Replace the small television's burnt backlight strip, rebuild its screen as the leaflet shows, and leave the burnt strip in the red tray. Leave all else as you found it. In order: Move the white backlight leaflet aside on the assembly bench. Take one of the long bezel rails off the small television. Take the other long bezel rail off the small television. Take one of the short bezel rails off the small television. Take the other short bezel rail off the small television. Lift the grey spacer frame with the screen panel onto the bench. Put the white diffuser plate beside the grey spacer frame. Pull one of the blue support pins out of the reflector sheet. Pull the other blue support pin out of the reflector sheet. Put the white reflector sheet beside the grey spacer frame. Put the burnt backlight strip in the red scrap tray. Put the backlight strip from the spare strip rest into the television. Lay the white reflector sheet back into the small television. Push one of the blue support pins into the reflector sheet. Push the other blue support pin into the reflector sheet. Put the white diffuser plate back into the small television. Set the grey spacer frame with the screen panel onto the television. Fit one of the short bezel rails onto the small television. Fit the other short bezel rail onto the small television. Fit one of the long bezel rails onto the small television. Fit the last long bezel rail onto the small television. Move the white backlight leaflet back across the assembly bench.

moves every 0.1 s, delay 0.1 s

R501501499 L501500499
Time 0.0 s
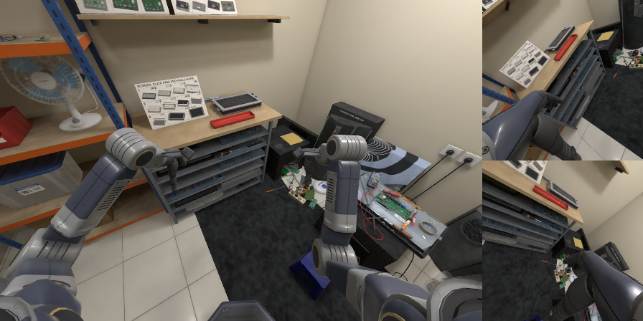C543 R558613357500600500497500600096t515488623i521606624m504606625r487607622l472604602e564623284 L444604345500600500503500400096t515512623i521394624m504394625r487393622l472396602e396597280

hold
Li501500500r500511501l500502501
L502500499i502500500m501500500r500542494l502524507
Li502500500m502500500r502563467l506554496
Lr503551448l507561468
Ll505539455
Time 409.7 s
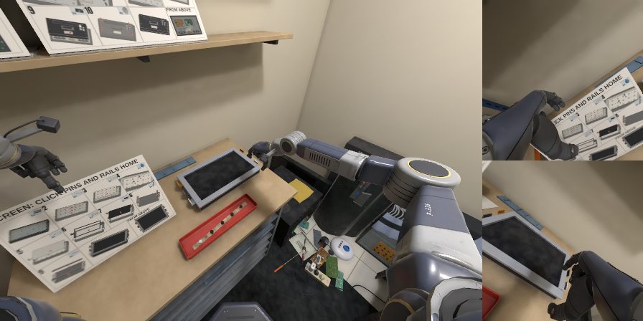C543 R516626385490599513437484576047t515504623i515589624m506544574r490541566l479539559e592568304 L371584323502600497565496424075t515498624i524409625m506408625r490460566l479460560e372547228

done
